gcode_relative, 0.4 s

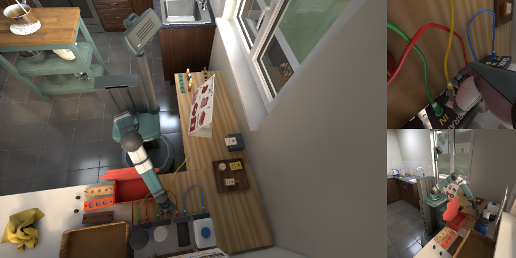R 620 184 802, 51 -44 -73, 0 86 -52, 3, tips 18 35 106, 19 59 107, 6 46 62. Base. Camera 640 282 2037, -43 12 -89, 15 99 6

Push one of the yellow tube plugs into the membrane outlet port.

G91 G1 X5.8 Y1.1 Z-1.5 A0.0 B0.0 C0.0 S0.0
